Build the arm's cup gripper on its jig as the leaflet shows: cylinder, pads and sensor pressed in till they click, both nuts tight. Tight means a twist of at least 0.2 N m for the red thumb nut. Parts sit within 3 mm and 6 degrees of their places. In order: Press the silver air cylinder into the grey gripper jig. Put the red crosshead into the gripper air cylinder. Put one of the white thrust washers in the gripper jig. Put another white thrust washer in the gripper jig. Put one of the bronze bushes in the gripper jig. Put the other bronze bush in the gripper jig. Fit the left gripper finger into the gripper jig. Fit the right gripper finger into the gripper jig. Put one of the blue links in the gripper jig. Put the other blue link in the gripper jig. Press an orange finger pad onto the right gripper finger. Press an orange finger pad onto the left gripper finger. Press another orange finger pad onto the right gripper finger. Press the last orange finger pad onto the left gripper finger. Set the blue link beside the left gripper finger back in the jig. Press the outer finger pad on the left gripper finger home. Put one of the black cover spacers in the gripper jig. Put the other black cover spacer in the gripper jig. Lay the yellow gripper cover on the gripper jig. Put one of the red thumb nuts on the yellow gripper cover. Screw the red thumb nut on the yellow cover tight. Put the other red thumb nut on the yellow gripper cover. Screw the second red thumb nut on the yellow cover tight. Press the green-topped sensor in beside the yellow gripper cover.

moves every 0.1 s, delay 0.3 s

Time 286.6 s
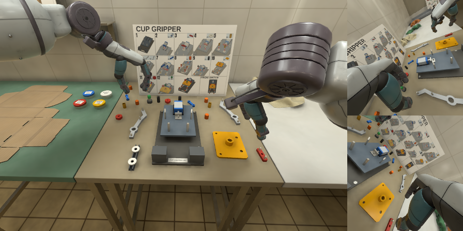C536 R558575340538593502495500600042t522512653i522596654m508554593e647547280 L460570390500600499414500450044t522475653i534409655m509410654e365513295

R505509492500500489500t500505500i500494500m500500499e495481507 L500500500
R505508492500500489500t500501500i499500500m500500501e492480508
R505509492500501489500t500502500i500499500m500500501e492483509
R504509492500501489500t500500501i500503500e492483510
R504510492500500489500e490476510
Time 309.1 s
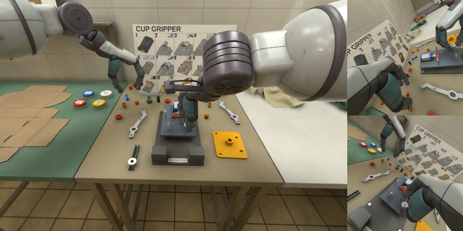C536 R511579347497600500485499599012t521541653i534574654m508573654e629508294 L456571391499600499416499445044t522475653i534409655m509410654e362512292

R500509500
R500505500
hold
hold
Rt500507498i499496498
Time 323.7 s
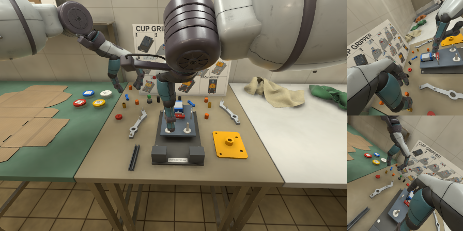C536 R495566348498600505485495599085t521487652i522630652m508554594e614495301 L456570391499600499416499445044t522475653i534409655m509410654e362512292

R510500511500503500500t500513501i500489501
R515500515499505500500t500512500i500491500
R517500517499506500500t500510500i500491500
R517500518500506500500t500510500i500490500e506501496
R517500519500505500500t500510500i500489500e506501496
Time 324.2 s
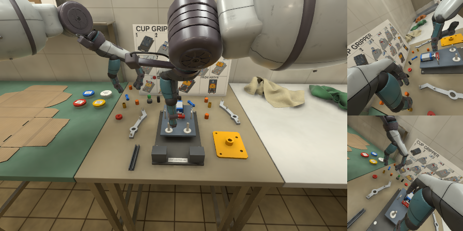C536 R498566351499600504488495599066t521499653i522617655m508554593e615496300 L456570391499600499416499445044t522475653i534409655m509410654e362512292

R517500518500505500500t500511500i500489500e505500496
R517500518499506500500t500510500i500490500e505501497
R517500518499506499500t500510500i500490500
R518500519500506499500t500509500i500490500
R517500518500506500500t500509500i501489500
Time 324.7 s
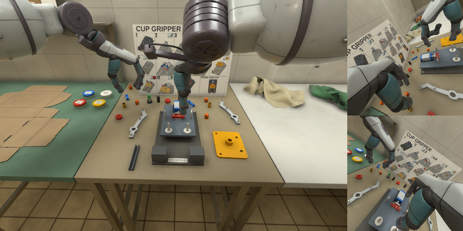C536 R507566360499600503499497600042t521515653i522600655m508554593e619497298 L456570391499600499416499445044t522475653i534409655m509410654e362512292

R517500518500506500500t500509500i501489500
R517500518500505500500t500510500i501495500
R518500519500505499500t500503500i500496500e502499498
R518500519500506499500t500504500i500498500
R517499518500506500500t500504499i500495499m500500499
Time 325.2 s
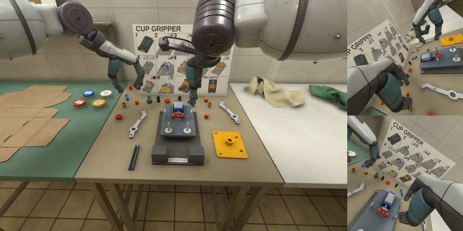C536 R517566370500600502510498600020t521529653i523584655m508554593e621499297 L456570391499600499416499445044t522475653i534409655m509410654e362512292

R517501518500506500500t500501500i500499500m501500500
R517500518500506500500t500501500i500499500m501500500
R517500518499506500500t501507498i501493498m500500498
R517500518499505500500t500501500i500501500m499500500e500500500
R517500518500505500500e500500500
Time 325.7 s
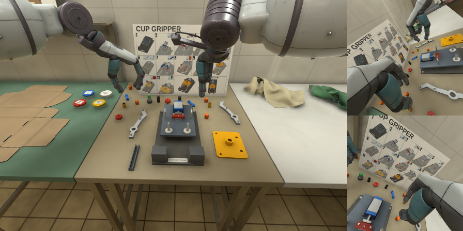C536 R526566380500600501520499598013t521534653i523581655m509554593e622500297 L456570391499600499416499445044t522475653i534409655m509410654e362512292

R518500518500506499500e500502501
R517504518500506499500t500498500e499503502
R516508517500505500500t500499500e498504503
R513514515500504500500e498506504
R511518512500504500500
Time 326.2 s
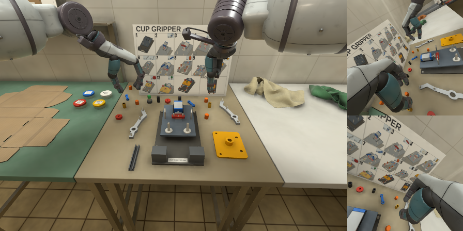C536 R536567390500600499530500595012t521536653i523581655m508554593e622501297 L456570391499600499416499445044t522475653i534409655m509410654e362512292

R507522507
R505523504
R502523502
R501519501500501500500e500506502
R500512500
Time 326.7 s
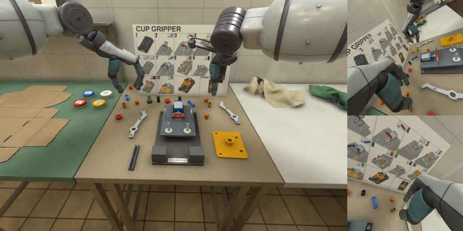C536 R542576396500600499536501593013t521535653i523581655m508554593e622505299 L456571391499600499416499445044t522475653i534409655m509410654e362512292

hold
hold
hold
R497507501
R494514503
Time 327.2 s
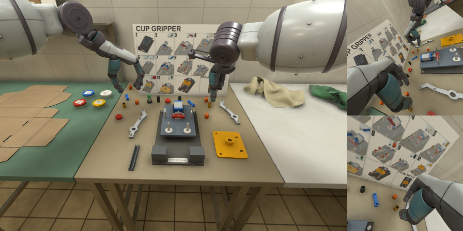C536 R542582396500600499537501593013t521535653i523581655m508554593e622508300 L456570391499600499416499445044t522475653i534409655m509410654e362512292

R493519503
R494518503501499500500
R496517501e496504504
R499513500e498502502
R500506500e499501501
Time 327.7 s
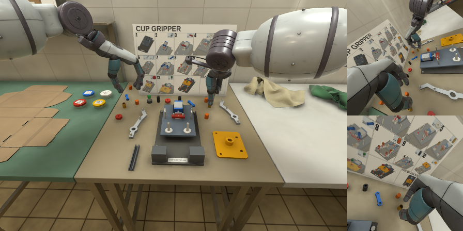C536 R540588397500600499537501593013t521535653i523581655m508554593e620511302 L456570391499600499416499445044t522475653i534409655m509410654e362512292

Re501503500
hold
Rt500501500i500499500
Rt500504500i500496500
Rt500504500
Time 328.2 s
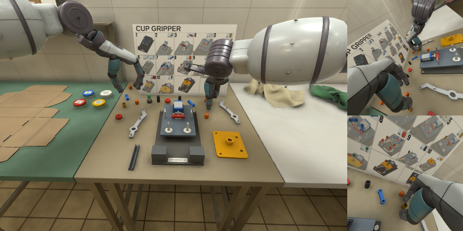C536 R539593397500600499536500593013t521535653i523581655m508554593e619512303 L456570391499600499416499445044t522475653i534409655m509410654e362512292

Rt500504500i500496500
Rt500504500i501496500
Ri501496500
Rt500504500i501496500
Rt500504500i500496500
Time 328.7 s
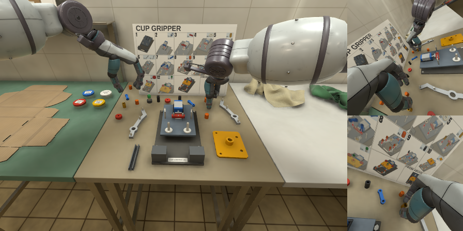C536 R539593397500600500536500593005t522540653i524576655m508554593e620513303 L456570391499600499416499445044t522475653i534409655m509410654e362512292

Rt500501500i500498500
Rt500502499i500497499
Rt500506498i501494498m500500497
Rt500509497i501492497m500499496
hold
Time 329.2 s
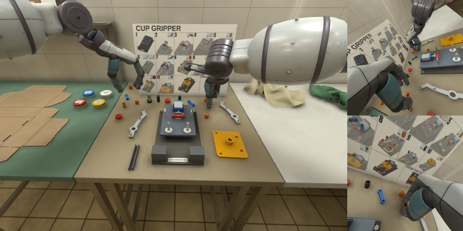C536 R539592397500600500536500593001t522542653i524573655m508554593e620513303 L456570391499600499416499445044t522475653i534409655m509410654e362512292

Rt501509498i501492498m501500496
Rt501508498m501500496
Rm500500496
Rm500500496
hold
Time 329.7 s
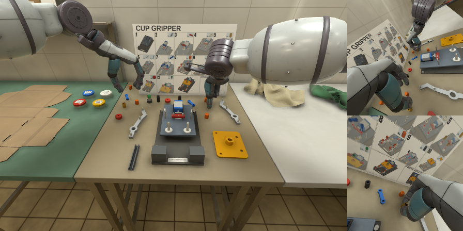C536 R539593397500600499536500593000t521544653i524572655m509554587e620513303 L456570391499600499416499445044t522475653i534409655m509410654e362512292

R500497500m500500496
R500494500
R500490500
R500488500m500501498
R500484500
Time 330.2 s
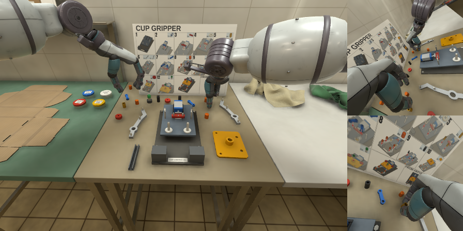C536 R539591397500600499536500593000t521544653i524572655m509554581e620512303 L456570391499600499416499445044t522475653i534409655m509410654e362512292

R499479499e500489497
R498469497500499500500e501483494
R495461491500497500500e503480491
R488466478500493500500e506485490
R481475466500490500500e508487489
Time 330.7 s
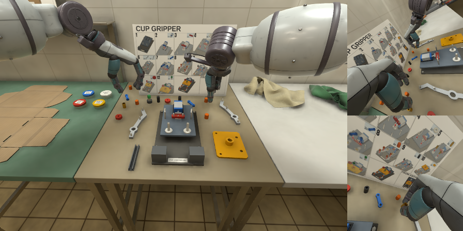C536 R539584397500600500536500593000t521544653i524572655m509555579e620510302 L456571391499600499416499445044t522475653i534409655m509410654e362512292

R477488458499488500500e510492489
R475496455499487500500e508495491
R474501455499486500500e508497492
R474501455500486500500e508499493
R474501454499486500500e505498495
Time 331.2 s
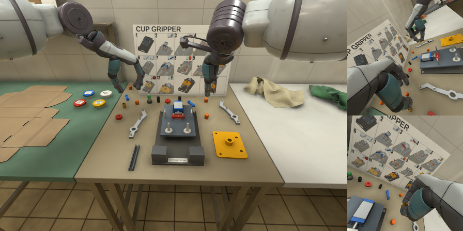C536 R530570382500600500521500598000t521544653i524572655m509555579e624502297 L456571391499600499416499445044t522475653i534409655m509410654e362512293

R474501454499486500500e503497496
R475501457499487500500e503497497
R478503461499489500500e502499499
R485508474499492501500e501501500
R493513488
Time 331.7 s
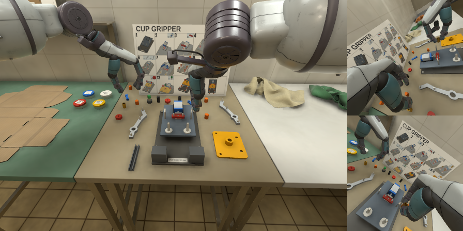C536 R516570358501600501495499600000t521544653i524572655m509555579e627500293 L456570391499600499416499445044t522475653i534409655m509410654e362512292

R498510497
R500504500499499500500
hold
hold
R500500499501500501500
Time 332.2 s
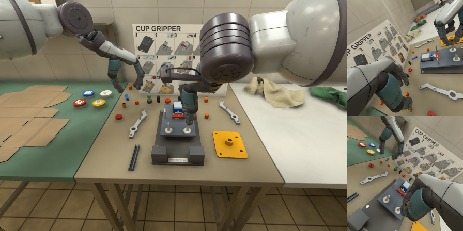C536 R511574348500600500486500599000t521544653i524572655m509555579e626501293 L456570391499600499416499445044t522475653i534409655m509410654e362512292

R500501498502500502500
R500502498502500501500
R500504499502500501500
R499505500
R500505500
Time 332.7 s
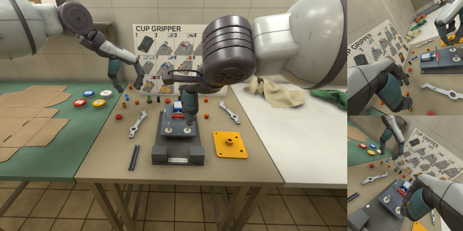C536 R511574348499600502485498599000t521544653i524572655m509555579e628502293 L456570391499600499416499445044t522475653i534409655m509410654e362512292

R500503500
hold
hold
R500507500
R500513500
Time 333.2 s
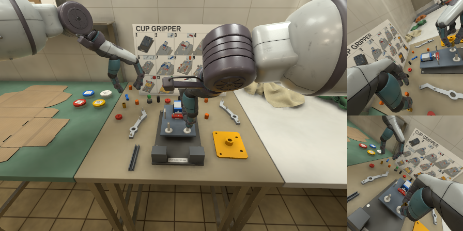C536 R511576348498600503485497599000t521544653i524572655m509555579e628503293 L456570391499600499416499445044t522475653i534409655m509410654e362512292

R500515500
R500512500
Re499501501
R500502499
hold
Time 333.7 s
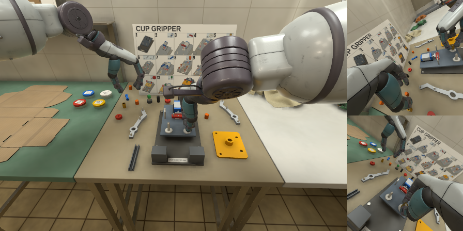C536 R511581348498600503485497599000t521544653i524572655m509555579e628506294 L456570391499600499416499445044t522475653i534409655m509410654e362512292

hold
Rt501505499i501493498m500501500
Rt500502499i500498499m500501500
Rt500499500i500501500m500499500
Rm500499500
Rt500499500i500501500
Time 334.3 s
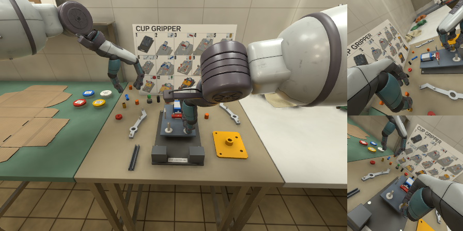C536 R511582347498600503485497599000t521544653i524572655m509556579e628506295 L456570391499600499416499445044t522475653i534409655m509410654e362512292

Rt500499500
Rt500497500i499503500
Rt500495500i499505500m500500502
Rm500500505
Rm500497507
Rm500499508
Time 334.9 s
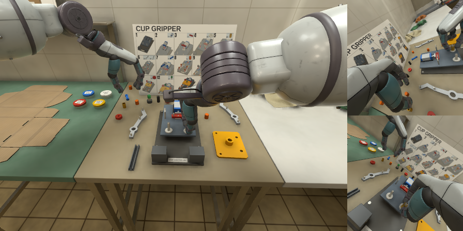C536 R511582347498600503485497599004t521540653i524576655m509555579e628506295 L456570391499600499416499445044t522475653i534409655m509410654e362512292

hold
hold
Rm500500503 L500496500
Rm500500503 L500492500
L500491500
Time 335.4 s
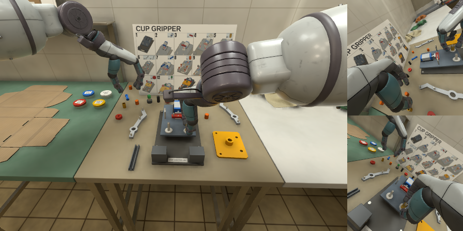C536 R511582347498600503485497599009t521537653i523580655m509554589e628506295 L456570391499600499416499445044t522475653i534409655m509410654e362512292

Rm499501502 L500492500
hold
Rm500501501
hold
hold
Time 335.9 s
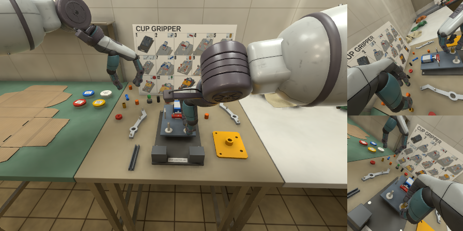C536 R511582347498600503485497599009t521537653i523580655m508554592e628506295 L456567391499600499416499445044t522475653i534409655m509410654e362510292

hold
Lt500504501i499494501m499505498
Lt500516502i496482502m498521484
Lt500525502i494474501m498530465
Lt500532498i490471497m500528448
Lt500524497m501514462
Li495489497m501504482
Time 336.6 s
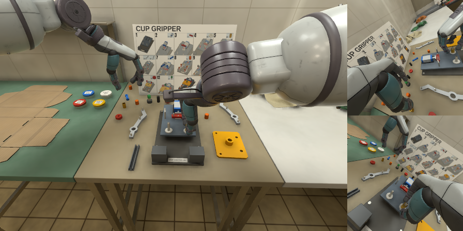C536 R511582347498600503485497599009t521537653i523580655m509555593e628506295 L456567391499600499416499445053t522485655i531396657m507426643e362510292

Lm501501493
Lm500500494
R500499500 Lt500495501i500502500
R500491500 Lt500491501i499504501m500499498
R502482502 Lt500489501i499506501
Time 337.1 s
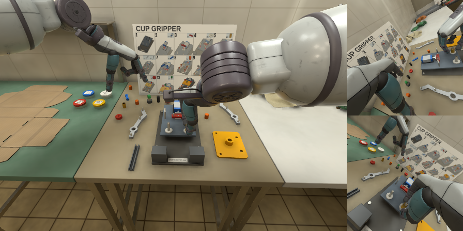C536 R511582347498600503485497599009t521537653i523580655m509555593e628506295 L456567391499600499416499445084t522513652i522371653m508446596e362510292

R511474506500501500500e507487488 Lt500489501i500506500
R523471512499502499500 Lt500490500i500507499
R536479519499502499500 Lt500489500i500504498
R547492524499503500500e527508475 Lt500489500
R552499528499504500500e527511475 Lt500489500i500503499
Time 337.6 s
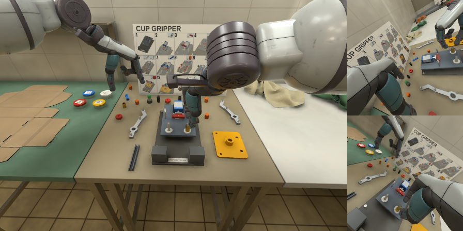C536 R514574349498600503486497599009t521537653i523580655m509555593e629503292 L456567391499600499416499445064t522500653i522385657m508445593e362510292

R552500527498504499500e523509477 Lt500490500i500507500
R547500524498503499500e518509481 Lt500491500i500510500
R541500522499502499500e515508484 Lt500491500i500511500
R530500517500502499500 Lt500492500i500510500
R520500511 Lt500492500i500510500
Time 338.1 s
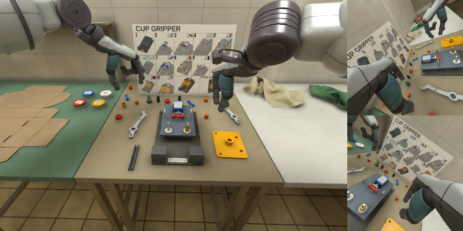C536 R539570362499600500492500600009t521537653i523580655m509555593e642506279 L456567391499600499416499445043t522483653i522393655m508445593e362510292

R510500505 Lt500492500i501510500
Lt500491500i501511500
Lt500497500i501511500
Lt500497500i500505500
Lt500500499i500501500
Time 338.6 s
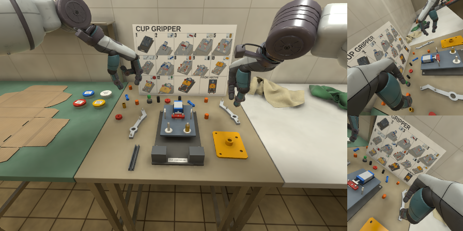C536 R552570369500600499494501600009t521537653i523580655m509555593e647509274 L456567391499600499416499445022t521471653i522410655m508445593e362510292

L500500500500499500500t501492498i501506498m500500499
L497504502500498500500t500499500i500502500m500500501
L493509504500496500500t500498500i500503500m500501500
L490513506500494500500t500492498i501510498m500500497
L489513506500494499500t500501500i500499500m501500500
